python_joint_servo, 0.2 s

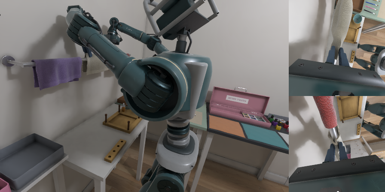R joints 119 39 -101 56 -56 101 -68, 550 -266 484, 0 35 -94, -100 -1 0, 14. L joints 117 -5 -101 38 -48 89 -45, 548 -78 485, 1 -36 -93, -100 0 -1, 14. Torso joints 467. Base. Camera -58 582 586, 32 -88 -36, -92 -38 10
right.servo_j([2.070, 0.673, -1.763, 0.980, -0.971, 1.768, -1.185])
right.gripper.move(0.014)
left.servo_j([2.044, -0.089, -1.754, 0.657, -0.846, 1.548, -0.787])
left.gripper.move(0.014)
torso.move(0.467)
base.move(0.000, 0.000, 0.000)

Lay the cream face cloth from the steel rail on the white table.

right.servo_j([2.067, 0.671, -1.763, 0.976, -0.971, 1.770, -1.186])
right.gripper.move(0.011)
left.servo_j([2.039, -0.098, -1.754, 0.638, -0.843, 1.559, -0.793])
left.gripper.move(0.011)
